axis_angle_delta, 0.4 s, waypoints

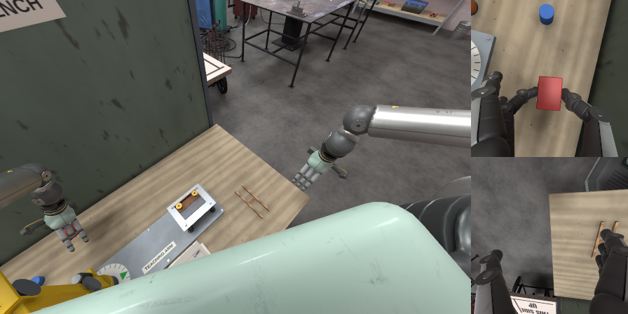R 376 -421 215, 15 -8 -99, -48 87 -14, 126, tips 0 -86 138, 23 85 140, 0 85 140, -23 84 140. L 451 590 89, -24 33 -91, 79 61 2, 31, tips 0 25 144, 23 -81 144, 0 -24 146, -23 -80 145. Base. Camera 125 -21 835, 54 -16 -83, -28 -96 0

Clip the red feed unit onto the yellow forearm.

right position: -0.1 0.1 0.1; thumb: 0.0 0.0 0.0; index: 0.0 0.0 0.0; middle: 0.0 0.0 0.0; ring: 0.0 0.1 0.0
left position: -8.7 5.7 5.4; rotation: -0.22 -0.41 0.88 24.9; gripper: 1.7; thumb: 0.0 -2.8 -1.2; index: 0.0 0.0 0.0; middle: 0.0 4.1 -2.2; ring: 0.0 0.0 0.0
base: 0.0 0.0 0.0
